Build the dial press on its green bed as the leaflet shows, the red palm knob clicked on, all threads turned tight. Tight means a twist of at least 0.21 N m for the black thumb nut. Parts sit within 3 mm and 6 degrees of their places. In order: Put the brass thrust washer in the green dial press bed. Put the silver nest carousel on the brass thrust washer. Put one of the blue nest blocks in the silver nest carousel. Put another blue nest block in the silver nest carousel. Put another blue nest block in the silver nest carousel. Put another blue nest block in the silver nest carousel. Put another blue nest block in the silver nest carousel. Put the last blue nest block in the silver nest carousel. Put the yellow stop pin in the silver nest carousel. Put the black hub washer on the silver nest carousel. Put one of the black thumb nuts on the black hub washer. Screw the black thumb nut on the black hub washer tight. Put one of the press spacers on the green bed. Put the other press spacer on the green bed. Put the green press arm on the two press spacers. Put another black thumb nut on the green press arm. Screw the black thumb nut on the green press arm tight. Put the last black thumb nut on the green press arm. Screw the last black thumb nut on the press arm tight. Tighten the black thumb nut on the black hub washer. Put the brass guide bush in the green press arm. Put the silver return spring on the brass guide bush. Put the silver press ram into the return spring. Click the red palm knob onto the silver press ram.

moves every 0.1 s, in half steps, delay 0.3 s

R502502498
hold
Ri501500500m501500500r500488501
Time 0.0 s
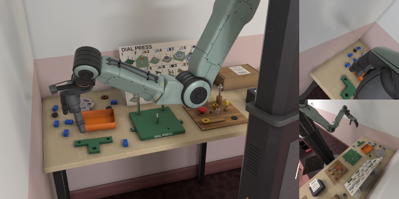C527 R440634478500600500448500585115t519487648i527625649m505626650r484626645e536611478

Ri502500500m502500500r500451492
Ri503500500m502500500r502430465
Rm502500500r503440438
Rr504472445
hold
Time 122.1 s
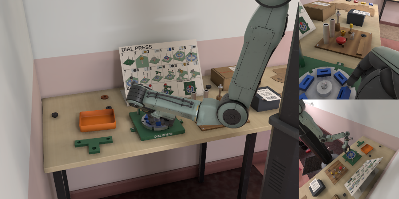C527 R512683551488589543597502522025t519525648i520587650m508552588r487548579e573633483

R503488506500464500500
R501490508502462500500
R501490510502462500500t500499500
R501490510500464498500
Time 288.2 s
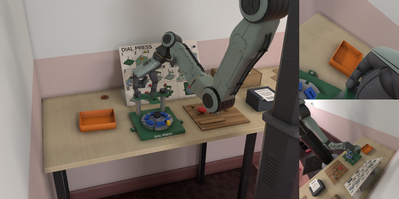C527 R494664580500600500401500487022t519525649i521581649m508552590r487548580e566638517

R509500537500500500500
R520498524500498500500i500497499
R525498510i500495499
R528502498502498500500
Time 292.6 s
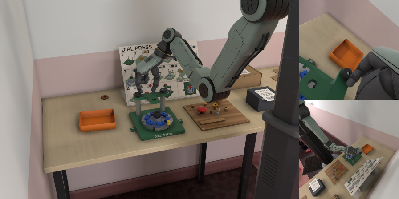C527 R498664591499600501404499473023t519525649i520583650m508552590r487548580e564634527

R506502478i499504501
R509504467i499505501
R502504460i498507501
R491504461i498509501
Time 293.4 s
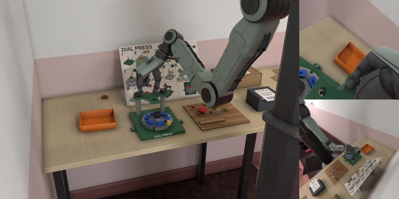C527 R499664584499600501404500472022t519525649i520581649m508552590r487548580e566636521

R474500526
R483502533
R497500534i499499500
R510498527i500495499
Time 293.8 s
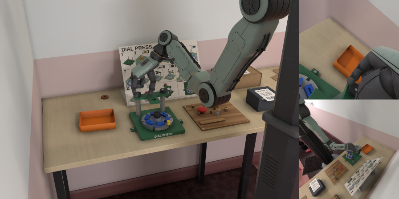C527 R492665582500600500404500471027t519525649i519591650m508552590r487548580e563636522

R519498518i501494499
R525502510i501495499
R530502499i501494499
R529500485i501494500
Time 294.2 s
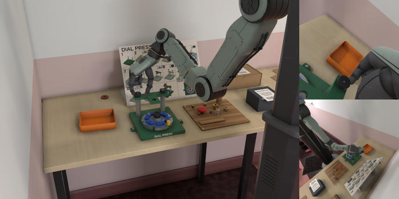C527 R491665590500600500404500472028t519525648i519592651m508552590r487548580e561632528

R525502470i501493500
R520502458i501494500
R506502454
R489504461i500503500
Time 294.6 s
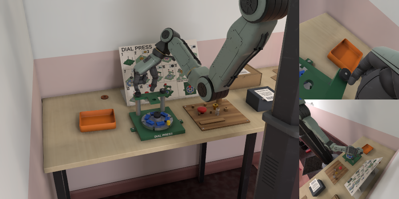C527 R496665592499600501404500473026t519525649i519589650m508552590r487548580e564633527

R480506472i499505501
R473504484i499507501
R470502495i498509501
R467502507i498511501
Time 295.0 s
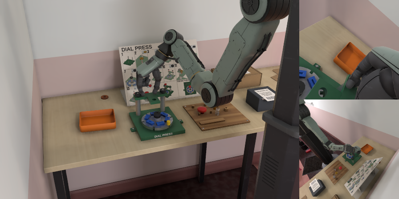C527 R498664584499600501404500472021t519525649i521580649m508552590r487548580e566636521

R461502515i497511501
R460500519i497510501
R477500510i499503500
Ri500497500
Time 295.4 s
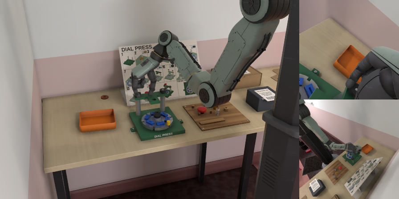C527 R493665581500600500404500471023t519525649i521582649m508552590r487548580e563636522

Ri501495500
hold
R500502498
hold
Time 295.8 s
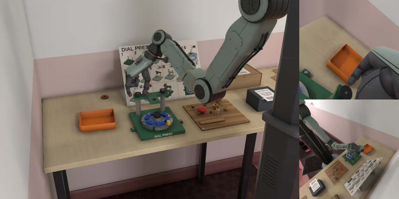C527 R487665585500600500404500472027t519525649i519591650m508552590r487548580e560634525

hold
R502502496
hold
hold
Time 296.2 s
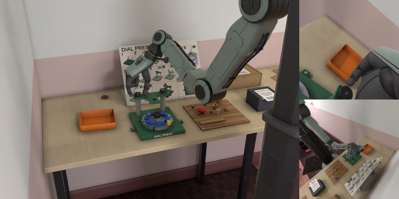C527 R487665585500600500404500472025t519525649i520587650m508552590r487548580e560634524

R500502498i500499499
Rt500503500i500495500
Rt500504500i500495500
hold
Rt500504500i500495500
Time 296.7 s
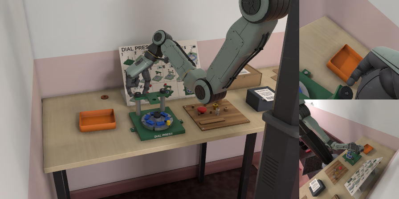C527 R487665585500600500404500472025t519525649i520587650m508552590r487548580e560634524

Rt500504500i500495500
Rt500504500i501494500
Rt500505500i501494500
Rt500505500i500499500
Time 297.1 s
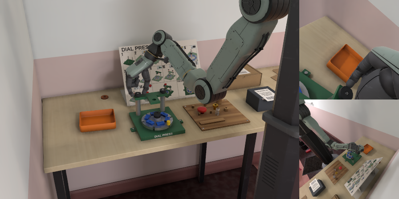C527 R487665585500600500404500472020t519528649i520581650m508552590r487548580e560634524

Rt500505500
Rt500505500
Rt500502499i500496499
Rt502514496i503482495m500500498r500500498
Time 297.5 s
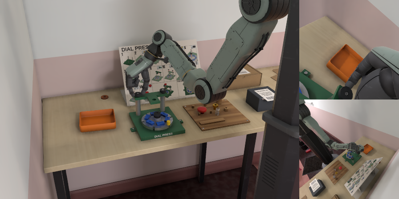C527 R487665585500600500404500472013t519532649i521577651m508552590r487548580e560634524

Rt503526491i505470489m500499496r500500496
Rt504534487i507464485
R502502498500514500500m500500496r500500496
R502502498500536500500t504534487m500500496r500500497
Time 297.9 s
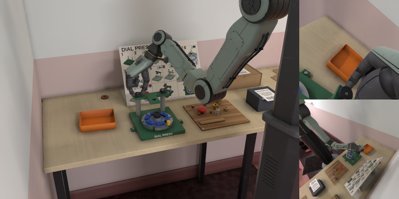C527 R487665585500600500404500472010t519535648i521576650m508552589r487549579e560634524

R502500498500550500500m500500496r500500497
R502500498500554502500m500500496r500501497
R502500498500556502500
R502500498502556500500t507534487m500500496r500501497
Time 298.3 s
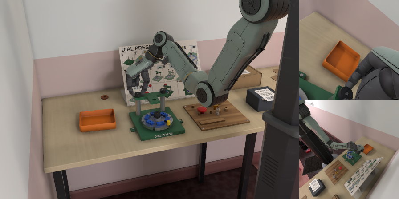C527 R487665584500600500401500489009t518535648i521575650m508552584r487549574e561635522

R502500498502554500500
R502500498502554500500t509534487m500501497r500501497
R502500500500554500500
R502500498500554500500
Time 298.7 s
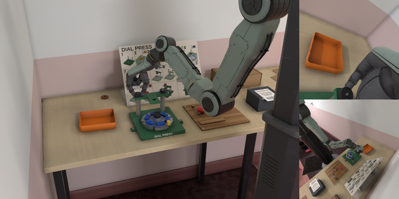C527 R487665584500600500405500532009t516535648i521575650m509552579r487550570e565640512

R504500498502554500500t511535487m500501498r500501499
R504502500502554500500
R504500500500546500500t514535487i506467486
R504500498500532498500
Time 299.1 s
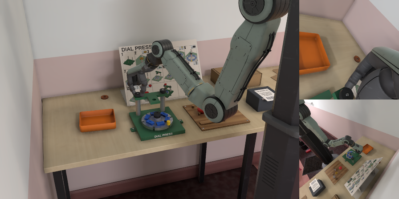C527 R487665584499600500426500567009t513535648i521575650m509553577r487551568e566642505

R504500498500522498500
R504500498500518498500t517535486
R504500498500520500500
R502500498500520500500t518535486
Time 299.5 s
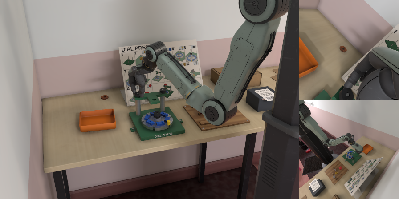C527 R487665585499600500448499586009t511536648i523574650m509554575r487551567e566643502

R502500498500528498500
R502500498500544498500
R502500498500544500500t519535486
R502500498500530500500
